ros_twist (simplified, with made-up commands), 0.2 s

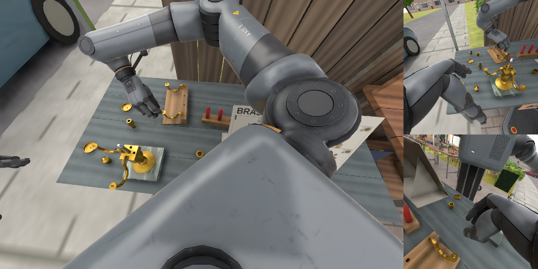R 456 -104 160, -27 -27 -92, -90 42 14, 17, tips 16 30 123, 25 63 125, 6 64 125, -13 40 66. L 392 287 267, -26 -37 -89, -85 52 3, 96, tips 17 13 122, 29 -106 123, 6 -107 125, -18 -107 121. Base. Head -39 64. Camera 98 -39 590, 34 -27 -90, -63 -78 0

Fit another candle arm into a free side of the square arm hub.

right_twist: {linear: {x: 0.017, y: -0.208, z: -0.101}, angular: {x: -0.03, y: 0.01, z: 0.06}}
right_gripper: {position: 0.017}
right_thumb: {thumb_x: 0.000, thumb_y: 0.000, thumb_z: 0.000}
right_index: {index_x: 0.000, index_y: 0.000, index_z: 0.000}
right_middle: {middle_x: 0.000, middle_y: 0.000, middle_z: 0.000}
right_ring: {ring_x: 0.000, ring_y: 0.000, ring_z: 0.000}
left_twist: {linear: {x: 0.021, y: -0.096, z: -0.131}, angular: {x: -0.25, y: 0.17, z: -0.30}}
left_gripper: {position: 0.096}
left_thumb: {thumb_x: 0.000, thumb_y: 0.000, thumb_z: 0.000}
left_index: {index_x: 0.000, index_y: 0.000, index_z: 0.000}
left_middle: {middle_x: 0.000, middle_y: 0.000, middle_z: 0.000}
left_ring: {ring_x: 0.000, ring_y: 0.000, ring_z: 0.000}
cmd_vel: {linear: {x: 0.000, y: 0.000}, angular: {z: 0.00}}
head: {pan: 0.00, tilt: 0.00}
